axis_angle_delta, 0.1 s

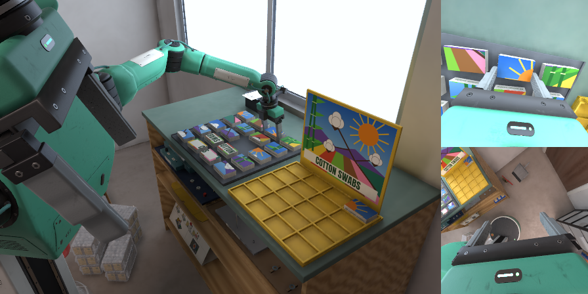R 408 -297 520, 35 19 -92, 30 -95 -8, 110. L 534 687 33, 12 11 -99, 66 -75 0, 75. Base. Camera 537 -505 673, -15 84 -51, 99 15 -5

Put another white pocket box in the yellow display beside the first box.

right position: 0.0 0.0 0.0; rotation: 1.00 -0.02 0.03 0.1
left position: 0.0 -0.1 0.6; rotation: 0.70 -0.71 0.01 0.4; gripper: 7.2
base: 0.0 0.0 0.0
